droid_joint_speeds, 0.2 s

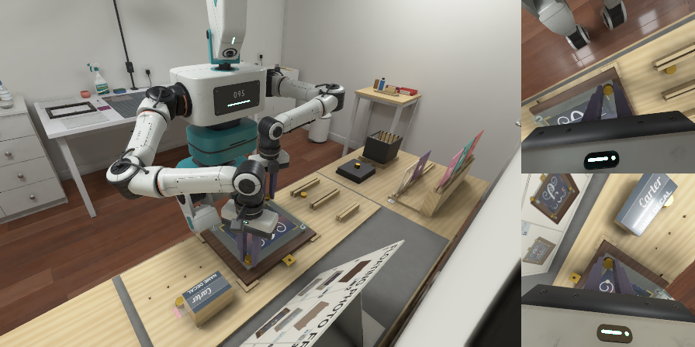R joints 66 42 -61 87 -108 101 105, 517 -264 68, 0 0 -100, -91 -40 0, 24. L joints 91 7 -98 102 -91 82 -103, 352 -40 68, 0 0 -100, 32 95 0, 24. Torso joints 343. Base. Camera 864 -563 626, -61 58 -53, 68 74 3

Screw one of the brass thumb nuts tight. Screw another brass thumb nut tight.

[-0.12, -0.04, 0.19, 0.01, -0.11, 0.09, 2.17, 1.00, -0.01, 0.01, 0.01, 0.00, 0.00, 0.00, -2.21, 1.00, 0.000, 0.000, 0.000, 0.00]
